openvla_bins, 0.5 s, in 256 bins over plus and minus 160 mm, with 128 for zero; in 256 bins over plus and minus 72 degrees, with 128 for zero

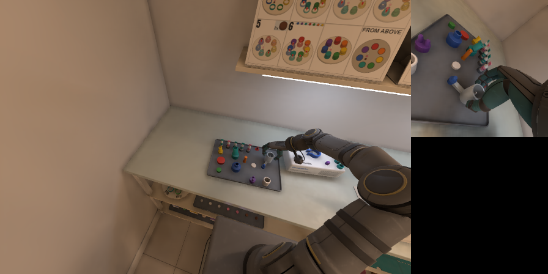R 316 91 739, 0 66 75, -80 -45 40, 40, tips 13 13 105, 20 66 106, 6 65 106. Base. Head 17 49. Camera 662, 0 -66 -75

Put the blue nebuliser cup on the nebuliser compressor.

128 128 128 128 128 128 46 128 130 128 128 121 128 128 122 128 128 128 128 128 128
